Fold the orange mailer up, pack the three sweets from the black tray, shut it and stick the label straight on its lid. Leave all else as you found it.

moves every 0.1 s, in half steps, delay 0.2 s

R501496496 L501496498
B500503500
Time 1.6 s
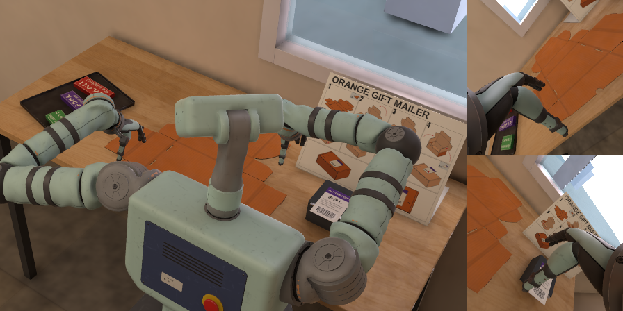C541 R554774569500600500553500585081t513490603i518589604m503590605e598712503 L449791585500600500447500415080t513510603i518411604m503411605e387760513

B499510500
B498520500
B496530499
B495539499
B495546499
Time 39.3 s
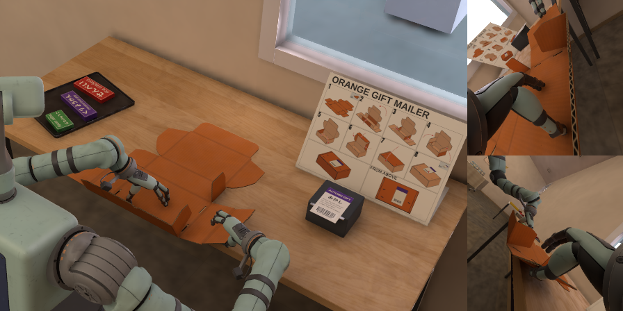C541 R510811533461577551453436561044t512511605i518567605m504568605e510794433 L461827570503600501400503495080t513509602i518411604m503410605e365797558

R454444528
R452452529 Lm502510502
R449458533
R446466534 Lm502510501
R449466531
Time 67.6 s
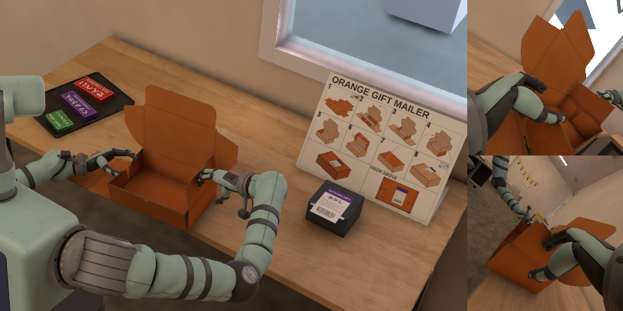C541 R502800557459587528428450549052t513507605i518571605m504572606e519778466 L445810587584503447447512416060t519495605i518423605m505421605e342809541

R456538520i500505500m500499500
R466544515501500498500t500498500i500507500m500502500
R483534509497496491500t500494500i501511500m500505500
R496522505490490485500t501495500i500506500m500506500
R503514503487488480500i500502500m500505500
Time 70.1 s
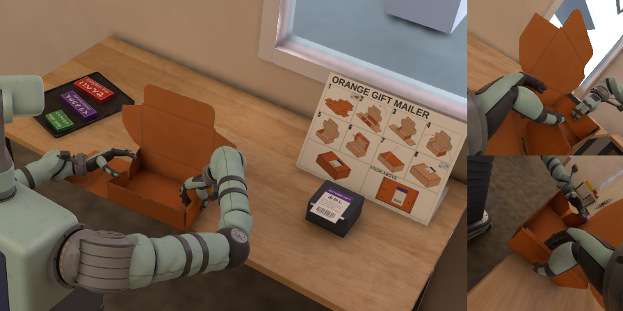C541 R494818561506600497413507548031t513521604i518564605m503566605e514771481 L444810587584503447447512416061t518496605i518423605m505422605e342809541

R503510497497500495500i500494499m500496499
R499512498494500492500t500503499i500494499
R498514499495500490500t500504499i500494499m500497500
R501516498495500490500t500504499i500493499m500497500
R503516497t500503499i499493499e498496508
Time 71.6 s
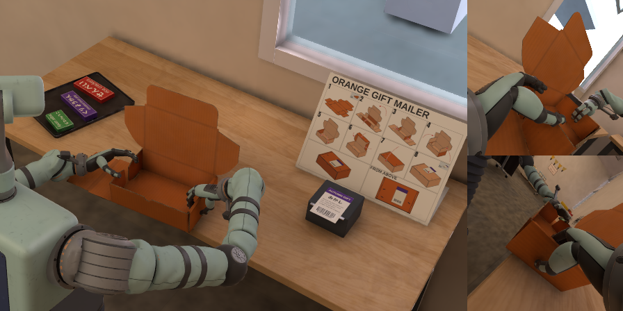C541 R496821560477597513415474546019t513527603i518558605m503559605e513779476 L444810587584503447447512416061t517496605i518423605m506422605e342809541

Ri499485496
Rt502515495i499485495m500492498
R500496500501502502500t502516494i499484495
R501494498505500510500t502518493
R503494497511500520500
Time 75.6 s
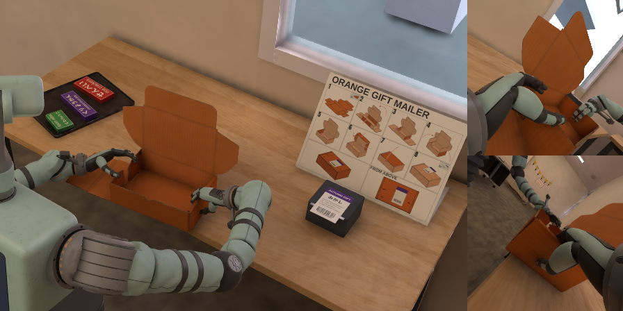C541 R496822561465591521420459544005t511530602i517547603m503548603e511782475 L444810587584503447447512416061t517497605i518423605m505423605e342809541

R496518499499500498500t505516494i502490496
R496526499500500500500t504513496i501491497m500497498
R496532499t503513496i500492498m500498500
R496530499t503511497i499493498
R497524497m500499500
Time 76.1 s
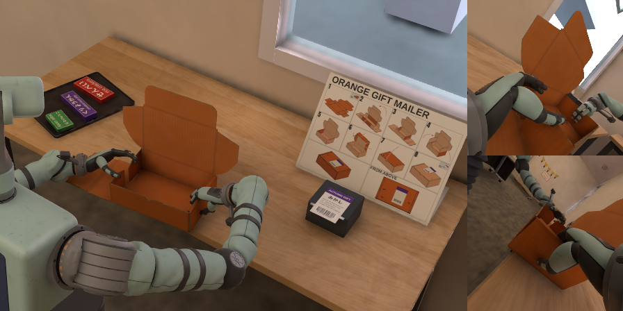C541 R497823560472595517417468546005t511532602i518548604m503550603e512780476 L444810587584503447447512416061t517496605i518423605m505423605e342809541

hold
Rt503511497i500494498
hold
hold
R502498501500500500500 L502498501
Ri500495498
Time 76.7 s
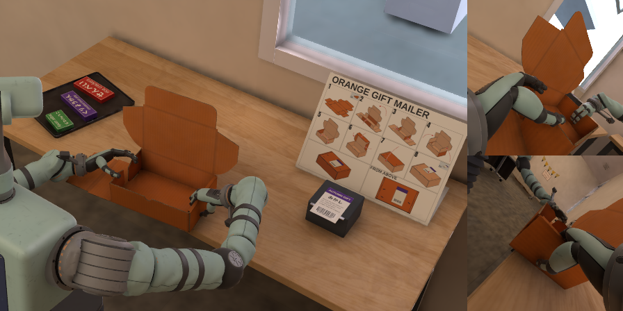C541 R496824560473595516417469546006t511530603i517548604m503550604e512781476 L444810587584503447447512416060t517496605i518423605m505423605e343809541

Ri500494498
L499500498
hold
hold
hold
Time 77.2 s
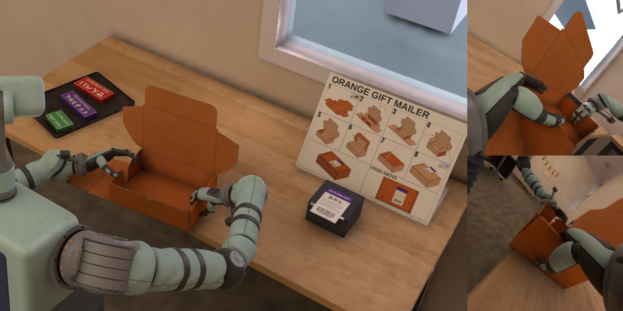C541 R497824561474595516417470546006t512530603i518548604m503550604e512780476 L444810587584503447447512416062t516497605i518423605m505423605e342809541

R501498498500500500500 L501498498
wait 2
R499498498
Rt501507498i499496499 Li500499500m499499500
Rt500502500i500499500m500499500 Lt497502499m499498500
Rt500499500i500501500m500501500 Lt497504499i500498500m499497500
Rt500499500i500501500m500502500 Li500497500m499497500
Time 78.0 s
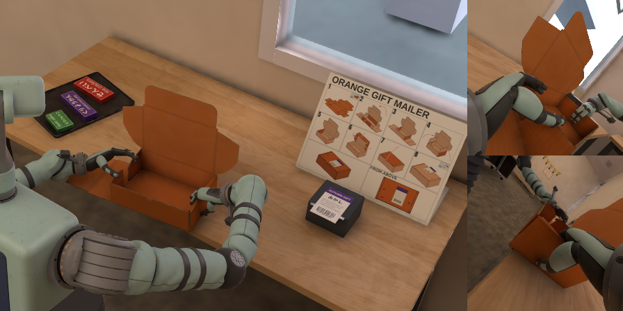C541 R497824561475596516417471547007t511530603i517549604m503550604e513780476 L444810587584503447447512416062t516498605i518422605m504423605e342809541

Rt501499500i500502500m500503500 Lt497504500m499497500
Rt501498500i500502500m500503500 Lt496505500
Rt501497500i500503500 Lm499498500
Rm500501500 Lt495504499
Rt500499500 Lt495504499m498498500
L499500498t494504499
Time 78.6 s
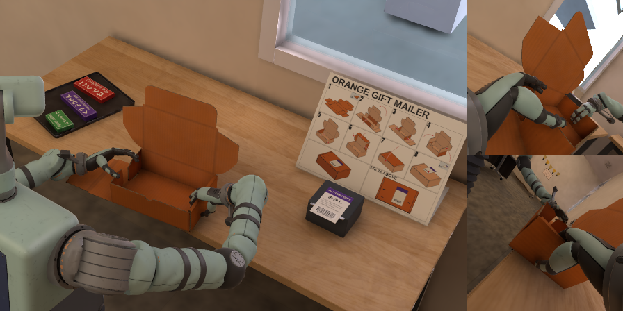C541 R497824561474595516417470546014t512527604i518552605m503554604e513780476 L444810587584503447447512416068t515501605i518419605m504420605e342809541

L499496498
L502486494t494504498
R498490499501500502500t500497500i501503499m500502500 L497476497t497500499i500504500m500503500
R497460497500498506500t500490501i501511500m500509501 L460470515t501492500i500509500m501509500
R493434496t500484501i500516501m500515501 L427472526504500499500t502487501i500512500m501512500
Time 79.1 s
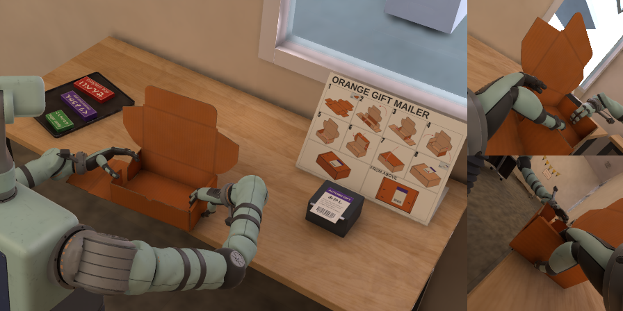C541 R497824561474595516417470546016t512526604i518554605m503554604e512780476 L444809587584503446446512416071t512503605i518419605m503418605e341809542

R485426502499506498500t501481501i500518501m500518501 L437480521518504501500t502488500i500505500m500510500
R478432510495514494500t501480500i499517500m500518500 L463492512530506505500t501496500i500505500m500505500
R474456517490522491500t501481499i500517500m500518500 L477498508534506506500t500497500m500503500
R468476524489528488500t500485498m500515500 L477498506536508506500t500492500i500507500m500503500
R461482526489530488500i500508499 L476498503536508504500t502476496i499515498m500509498
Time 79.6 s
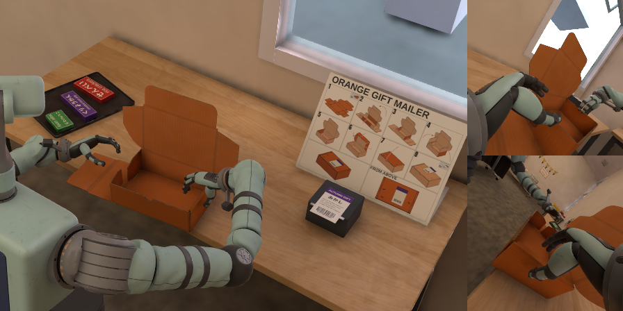C541 R494809562475596515419471551057t512505605i518575605m503575606e517775474 L432804592583512446445521419048t513491605i518430605m503431605e333805544

R461482526489530488500 L476500503534506504500t500497500i500502500m500501500
R461482526489530488500 L476500503536506506500t500507500i500494500m500497500
R462484524487530488500t500499500 L474500503536508506500t499512501
R465490521488530486500 L476500503534508504500
R469504520491528489500 L476500503534506504500
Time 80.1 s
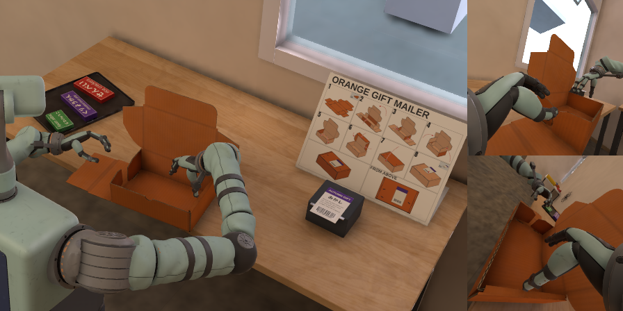C541 R485804569490599509434487574081t512490603i518588605m503589606e518769478 L425806594579534448438543434034t513483604i518437605m503434605e331804545

R477540514494520492500 L477500501536506506500
R485574508 L477500501536506506500
R493594502500502500500 L479500502536508506500
R499592498 L479500502536508506500
R501562496 L481502501534506506500
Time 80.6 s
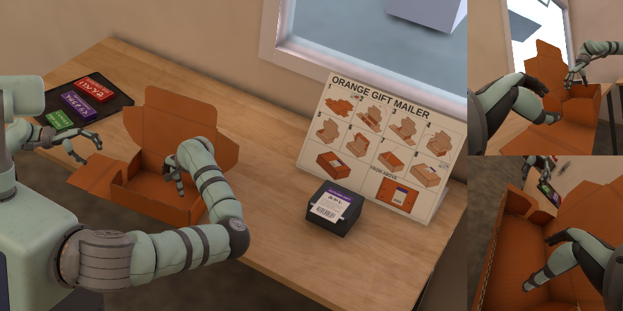C541 R478813574499600501450499587081t512490603i518588605m503589606e514768485 L418807596574554459432559456043t512489604i518432605m503432605e329802546

R501530498 L482502499534506506500
R499518498 L480502498536506504500
R499518496 L482504499536508504500
R501518496 L483506501534508506500
Rt501500500 L482508503534506506500
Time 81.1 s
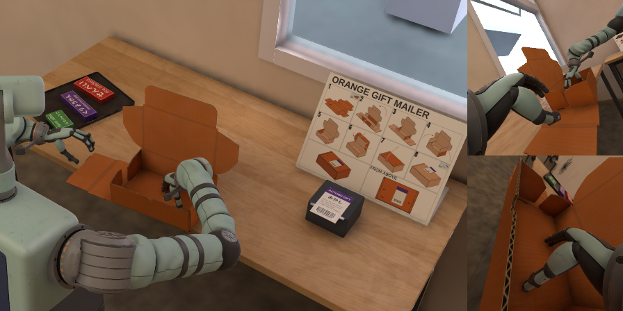C541 R477827575499600503450497587081t512489603i518588605m503589605e510776484 L413809597568569475427566482044t512489604i518432605m503432605e327802545

R501516498496500499500 L479516502530506505500
Rm501501501 L470528502524504505500
R501516496 L463558497513502504500
Rt502502501m501502501 L467580492
L494574486
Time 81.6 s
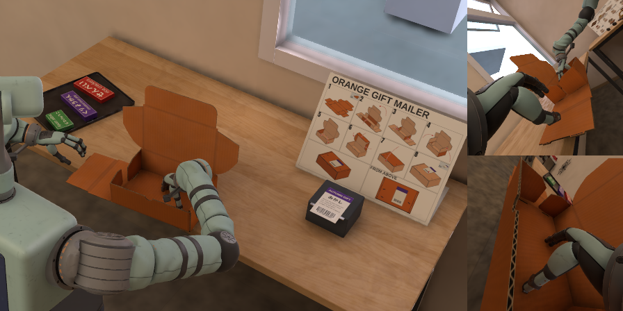C541 R477827575499600504450496587081t512488603i518588605m503589605e509776484 L406814598564576493424564505044t512489604i518432605m503432605e324802543

L520556483
Rt502502501 L518530489
Rm500503502
hold
Rt502502501
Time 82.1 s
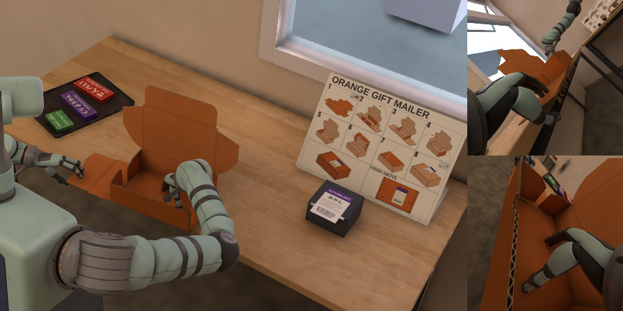C541 R477827575499600504450496587081t513489603i518588605m504589605e509776484 L404831595564577494424564507044t512489604i518432605m503432605e328807537

Rt502502501 L506494500
L526480491500498500500
L541464483
Rm500503500 L532444484
Rm500503500 L519428491
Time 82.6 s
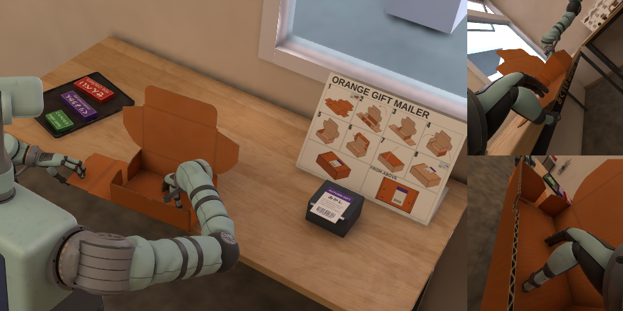C541 R477827575499600504450496587081t513489603i518588605m504589606e509777484 L407829593564577495423564506044t512489604i518432605m503432605e328807537

L517426492
L521428492499500498500
L529430488t501499500
L536432484
Rm500504500 L542438483t501498500
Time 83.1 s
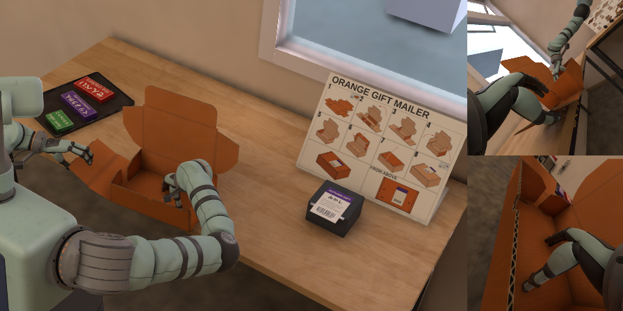C541 R477827575499600504450496587081t513489603i518588605m504589605e509777484 L413811590564577495423564506045t512490604i518432605m503432605e325804540

L549444481
Rt502502501 L552452478
L555458475t500497500
L557466475
L544476480500500500500t500501500i500496500m500496500
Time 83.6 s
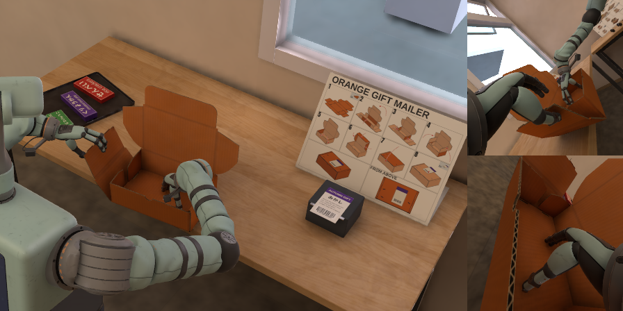C541 R477827575499600504450496587081t513489603i518588605m504589605e509776484 L426796585564577495423564506045t513490604i518432605m503432605e328801547

L493492502501498504500t500503500
L443506523500498506500
L419510532500498508500t501502500e449486489
Rt501502501m499504501 L417510534502498509500t501502500
L419512532502498509500
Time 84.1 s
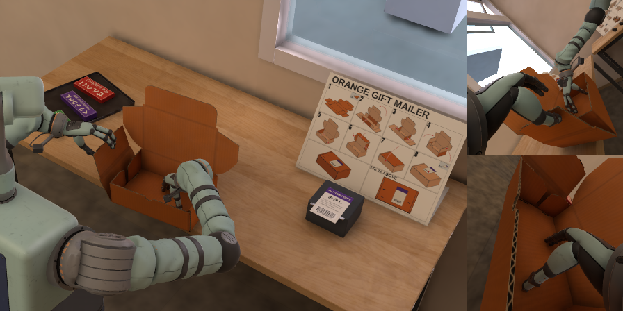C541 R478827575499600504450496587081t513490603i518588605m504590605e509776484 L428792583562579496422562505051t512492604i518429605m503429605e328799550

L419514532499498510500
L419514534499498510500t499500500
L428512531500498508500
L458506517500498506500
Rm500504500 L488500507t500499500
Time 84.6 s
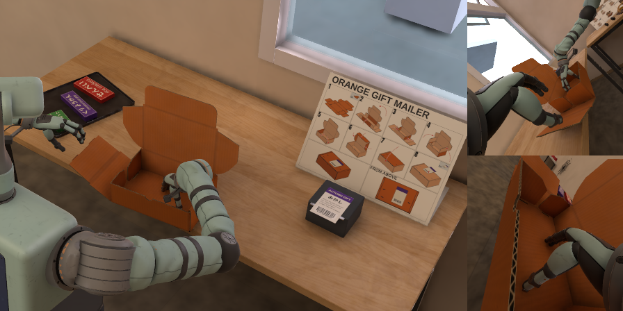C541 R477827575499600504450496587081t513490603i518588605m503590606e510777484 L405795592555583497417555504053t513494604i518429605m503428605e315793547

hold
Rt502502501
L499506502
L490534512499500502500
Rm499505500 L481560522499502504500
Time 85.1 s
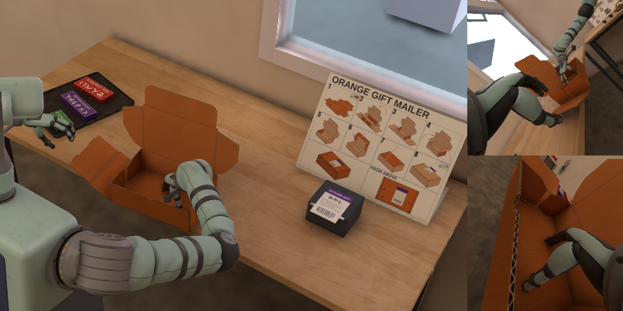C541 R477827575499600504450496587081t513489603i518588605m504589605e510777484 L400796595553585498415553503052t512493604i518429605m503428605e312791547

L480570525501502504500
L487570521501500504500
Rm500505499 L511564512
L535550502
L545510497501504502500
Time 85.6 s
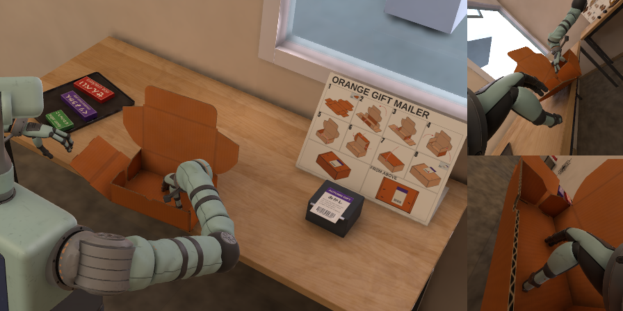C541 R477827575499600504450496587081t513490603i518588605m503589605e510777484 L396811600551586497414551504052t513493604i518429605m503428605e315795545

Rt502502501 L545472495501506502500
L545458495500508500500e523492528
L548458493500510500500e529492529
Rm499503501 L550458492500510500500
L549460490500512500500
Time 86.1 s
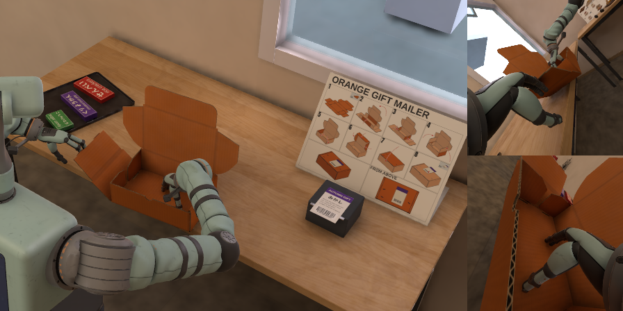C541 R477827575499600503450497587081t513489603i518588605m504591604e509776484 L407813599550587495414550508052t513493604i518429605m503428605e323797549

L550464488500514500500
Rm500502501 L554468487500514500500
L555474483500514500500
L556478481500514500500m501499501
Rm500501501 L558484480500514500500
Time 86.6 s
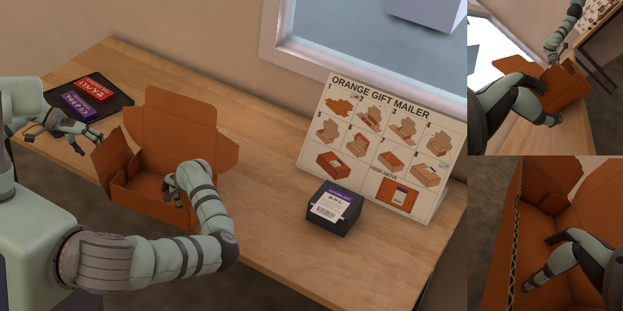C541 R477827575499600503450497587081t513489603i518588605m503591605e509776484 L421803596549587490415550518052t513493604i518429605m503429605e331794558

L558490480500514500500
Rt502503501 L556498479500510500500m500498500
L557508477
Rm499500501 L553518476
L550528479501500498500i500497501
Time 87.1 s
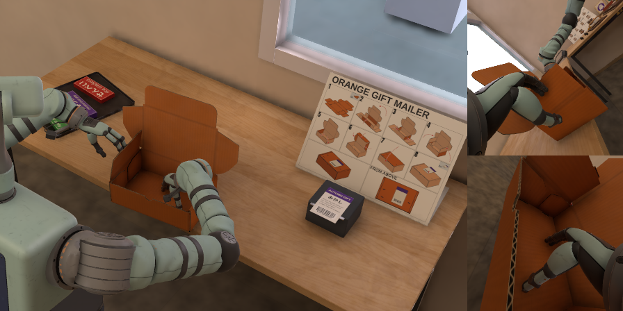C541 R477827575499600504450496587081t513489603i518588605m504591605e509776484 L436800590547587484418549528052t513493604i518429605m504428606e343792563

L543540481
L531544486501500502500t500503500i500495500m499496500
L516534494503506511500t500505500i500492499m499492499
Rm500500501 L508522500507510519500t501501501i500495500
Rt503504501m501499501 L503518503508510521500m500494500
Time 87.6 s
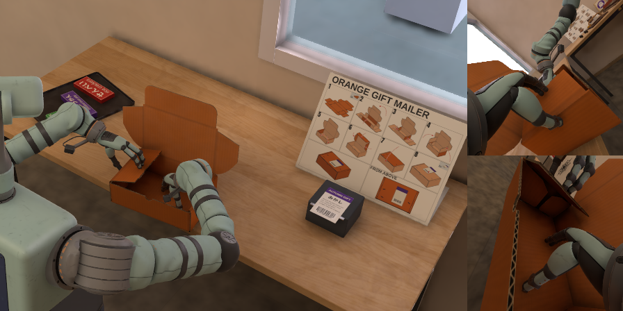C541 R477827575499600504450496587081t512489603i518588605m503591605e509776484 L448808585546587484418549529059t512499604i518427606m504427605e352796560

L501514504508510521500i500505500m500503500
L499512504508506521500t501500500i500504500m500505501
L498512501509502519500t500501500i500504500m500505500
L498512499509500519500t500499500i500501500m500501500
Rm499498502 L499512502509500519500t500481500i500512500m501506500
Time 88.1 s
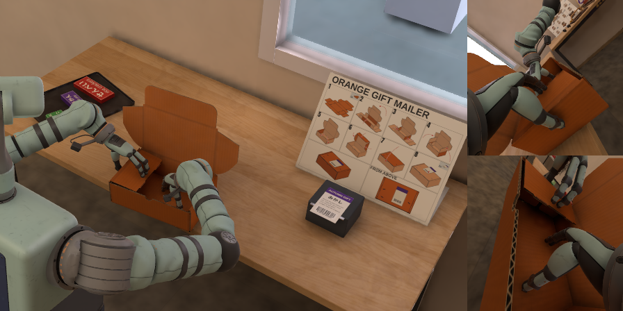C541 R478827575499600503450497587081t513489603i518588605m504591605e509776484 L448813585528595487413531539065t513501605i518424605m503422605e356790566

L497510503509500519500t500482500i500511500m501505500
Rt502505502m499497502 L495508503509500519500t500491500i500507500
L498508501509500519500t500499500i500503500m500501500
Rt502505501m500497501 L498508501509500519500t500497500i500506500m500503500e517490507
L498506501506500516500
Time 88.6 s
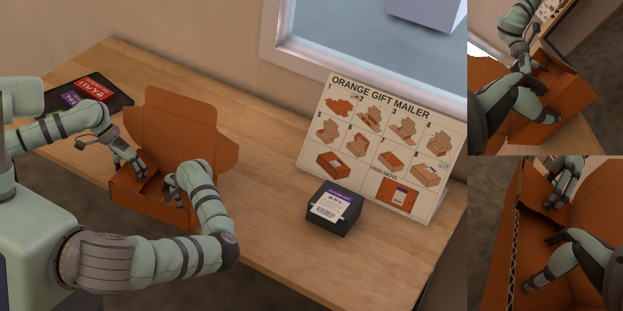C541 R477827575499600504450496587081t513489603i518588605m503591605e509776484 L447817586511599495410512541049t513491605i518429606m504428605e358786569

Rm500496501 L497502503505500512500t500497500m500503500
L495502503505500512500t500496499i500506499m500504500
Rt502506501 L495500503505500512500t500496499i500507499m500504500
L495500503505500510500t500496499i500507499m500505499
Rm499495501 L495500503504500507500t500496500i500507500m500505500
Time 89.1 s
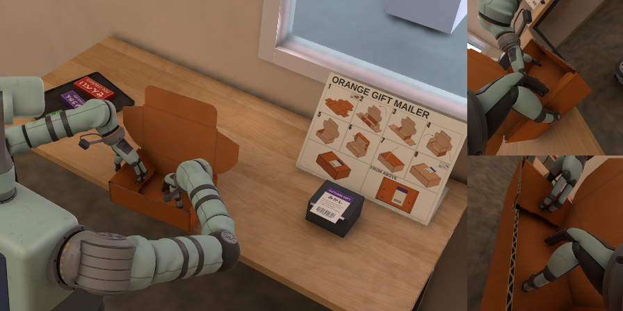C541 R478827575499600503450497587081t513489603i518588605m504591605e509776484 L446818586496600501409496541043t513487605i518432605m504431605e361783570

Rt502506501m499494501 L493500504500500500500t500497500i500507500
Rm499493502 L488500507496500493500t500497500i500507500m500504500
Rt501505500 L486498506493500488500t500497499i500507499m500505499
Rt501504500m499492502 L488500507495500488500t500496499i500507499m500505499
L493506504499500498500i500507499
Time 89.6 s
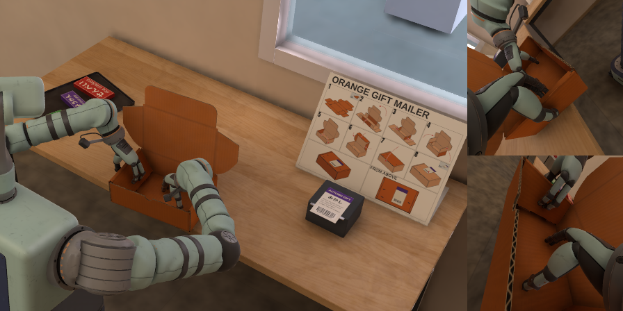C541 R478827575499600502450498587081t513490603i518588605m504592604e509776485 L444819587494600503409493541032t513482604i518437606m504436605e361783571

Rm500491503 L498510501503500505500
L500512500504500507500t500498500i499506499m500503500
L500516500503500509500t500497500i499506499m500503500
Rm500491502 L499518502503500511500t500496500
Rm500490502 L497516503i500507499
